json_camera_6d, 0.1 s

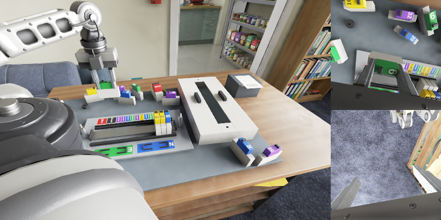R 430 203 -69, 0 77 64, -66 -48 58, 110. L -209 -89 518, -1 76 65, 99 -9 11, 42. Base. Head 49 40. Camera 411, 0 -77 -64
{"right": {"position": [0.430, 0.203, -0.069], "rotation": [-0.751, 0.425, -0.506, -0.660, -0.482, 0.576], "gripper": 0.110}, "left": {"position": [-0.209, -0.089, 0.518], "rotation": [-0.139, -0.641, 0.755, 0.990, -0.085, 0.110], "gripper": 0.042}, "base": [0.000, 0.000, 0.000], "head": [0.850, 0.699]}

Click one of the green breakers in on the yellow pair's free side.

{"right": {"position": [0.430, 0.203, -0.069], "rotation": [-0.751, 0.425, -0.506, -0.660, -0.482, 0.576], "gripper": 0.110}, "left": {"position": [-0.193, -0.083, 0.509], "rotation": [0.026, -0.647, 0.762, 1.000, 0.015, -0.022], "gripper": 0.029}, "base": [0.000, 0.000, 0.000], "head": [0.848, 0.699]}
